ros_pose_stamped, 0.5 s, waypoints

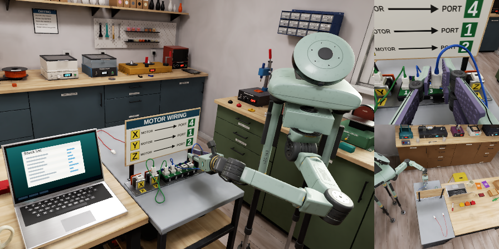R 473 -437 142, -60 -76 -25, -78 62 0, 17. Base. Camera 1479 -186 704, -89 -26 -38, -31 95 9
pose: {position: {x: 0.4735, y: -0.4371, z: 0.1425}, orientation: {x: 0.344, y: -0.714, z: 0.265, w: 0.550}}
gripper: {position: 0.0170}
base: {forward: 0.0000, left: 0.0000, turn_left: 0.000}

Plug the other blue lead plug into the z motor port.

pose: {position: {x: 0.3758, y: -0.4344, z: 0.1236}, orientation: {x: 0.360, y: -0.679, z: 0.299, w: 0.566}}
gripper: {position: 0.0002}
base: {forward: -0.0001, left: -0.0002, turn_left: 0.000}
